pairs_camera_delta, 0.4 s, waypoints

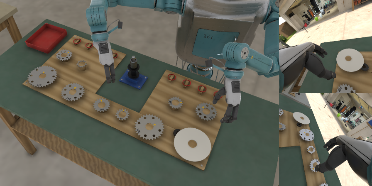R -122 -83 1015, -1 61 79, 21 78 -60, 70, tips 15 4 125, 24 89 126, 6 89 125. L 301 65 939, -20 63 75, -24 -77 59, 70, tips 15 -4 125, 24 -89 126, 6 -89 125. Base. Camera 960, 2 -62 -79

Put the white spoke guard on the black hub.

R: position x=+96 y=+104 z=-16 rotation rx=+0.7 ry=+3.1 rz=-2.2 grip=-1 thumb thumb_x=+0 thumb_y=+0 thumb_z=+0 index index_x=+0 index_y=+0 index_z=+0 middle middle_x=+0 middle_y=+0 middle_z=+0 | L: position x=-1 y=+41 z=+23 rotation rx=+0.0 ry=-0.3 rz=-0.5 grip=-1 thumb thumb_x=+0 thumb_y=+0 thumb_z=+0 index index_x=+0 index_y=+0 index_z=+0 middle middle_x=+0 middle_y=+0 middle_z=+0 | base forward=+0 left=+0 turn_left=+0.0
